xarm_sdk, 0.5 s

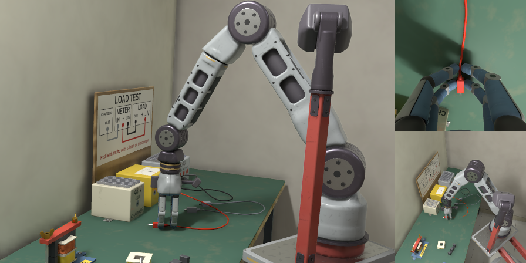R 688 243 16, 1 1 -100, -85 53 0, 2, tips 19 -9 147, 18 10 147, -18 13 148, -18 -14 147. Base. Camera -388 990 492, 78 -61 -16, -61 -79 6
arm.set_servo_cartesian([688.2, 243.1, 16.3, -179.9, 0.6, -122.0])
arm.set_gripper_position(16)
arm.move_thumb(18.7, -8.9, 146.9)
arm.move_index(18.4, 9.5, 146.7)
arm.move_middle(-18.4, 13.3, 147.8)
arm.move_ring(-18.4, -13.8, 147.4)
base.move(0.0, 0.0, 0.0)

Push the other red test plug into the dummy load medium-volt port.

arm.set_servo_cartesian([689.2, 240.9, 26.3, -179.9, 0.5, -122.0])
arm.set_gripper_position(0)
arm.move_thumb(18.7, -3.4, 147.0)
arm.move_index(18.4, 0.3, 146.9)
arm.move_middle(-18.4, 13.6, 146.3)
arm.move_ring(-18.4, -15.0, 146.9)
base.move(0.1, 0.1, 0.0)
